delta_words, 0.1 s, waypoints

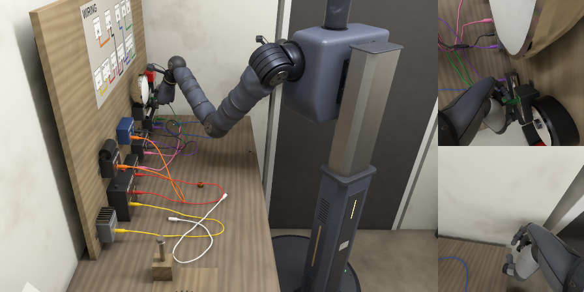R 167 566 1566, -54 84 -6, 17 18 97, 11, tips 17 28 107, 17 66 108, 6 43 74, -10 41 66, -21 39 59. L -278 607 1440, -54 45 71, -1 -85 53, 0, tips 14 -40 105, 18 -61 108, 7 -45 63, -10 -43 56, -22 -42 51. Base. Camera 781, 1 51 86, 100 -1 0

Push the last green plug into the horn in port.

R left 3 near 1 tipaway 0 open 1t500500500i500499500m500500499r500500500l500500500 L left 13 up 2 near 2 tipaway 0t506483489i504519488m500500500r500500500l500500500 B500500500
